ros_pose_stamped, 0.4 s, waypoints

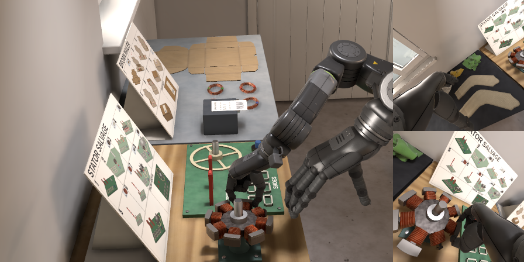R 634 -132 93, 0 0 -100, 96 -28 0, 18, tips 15 24 124, 15 70 125, 6 44 72, -10 40 64, -21 39 58. L 527 283 360, -1 0 -100, -100 0 1, 96, tips 15 12 123, 21 -106 124, 4 -106 125, -13 -107 122, -28 -104 102. Base. Camera 723 1145 939, 1 -89 -45, -100 1 -5
right_pose: {position: {x: 0.6337, y: -0.1324, z: 0.0928}, orientation: {x: 0.799, y: 0.602, z: 0.001, w: 0.002}}
right_gripper: {position: 0.0182}
right_thumb: {thumb_x: 0.0152, thumb_y: 0.0236, thumb_z: 0.1240}
right_index: {index_x: 0.0154, index_y: 0.0697, index_z: 0.1253}
right_middle: {middle_x: 0.0062, middle_y: 0.0438, middle_z: 0.0722}
right_ring: {ring_x: -0.0099, ring_y: 0.0399, ring_z: 0.0642}
right_little: {little_x: -0.0210, little_y: 0.0389, little_z: 0.0580}
left_pose: {position: {x: 0.5274, y: 0.2829, z: 0.3599}, orientation: {x: 0.707, y: -0.707, z: -0.002, w: 0.002}}
left_gripper: {position: 0.0960}
left_thumb: {thumb_x: 0.0151, thumb_y: 0.0120, thumb_z: 0.1231}
left_index: {index_x: 0.0211, index_y: -0.1057, index_z: 0.1242}
left_middle: {middle_x: 0.0040, middle_y: -0.1062, middle_z: 0.1253}
left_ring: {ring_x: -0.0125, ring_y: -0.1069, ring_z: 0.1215}
left_little: {little_x: -0.0281, little_y: -0.1044, little_z: 0.1022}
base: {forward: 0.0000, left: 0.0000, turn_left: 0.000}

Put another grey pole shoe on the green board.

right_pose: {position: {x: 0.6253, y: -0.1288, z: 0.0932}, orientation: {x: 0.838, y: 0.546, z: 0.000, w: 0.002}}
right_gripper: {position: 0.0023}
right_thumb: {thumb_x: 0.0161, thumb_y: 0.0406, thumb_z: 0.1199}
right_index: {index_x: 0.0174, index_y: 0.0527, index_z: 0.1211}
right_middle: {middle_x: 0.0063, middle_y: 0.0438, middle_z: 0.0683}
right_ring: {ring_x: -0.0098, ring_y: 0.0398, ring_z: 0.0599}
right_little: {little_x: -0.0203, little_y: 0.0389, little_z: 0.0542}
base: {forward: -0.0001, left: 0.0000, turn_left: 0.000}
